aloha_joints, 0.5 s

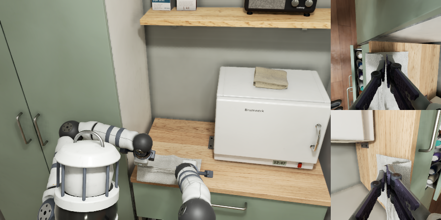R joints 150 -8 50 79 -80 -21 -36, 552 160 934, 58 49 -65, -50 -41 -76, 2. L joints 152 50 64 115 -91 -102 9, 420 320 938, 23 47 -85, 67 56 49, 2. Torso joints 386. Camera -68 -513 1798, 50 68 -53, 79 -62 -4
[2.655, 0.873, 1.113, 2.006, -1.592, -1.788, 0.163, 0.01, 2.620, -0.135, 0.870, 1.384, -1.397, -0.369, -0.631, 0.02, 0.386]

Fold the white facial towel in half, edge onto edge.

[2.574, 0.893, 1.059, 1.867, -1.722, -1.681, 0.036, 0.00, 2.443, -0.243, 0.833, 1.161, -1.646, -0.289, -0.466, 0.00, 0.386]
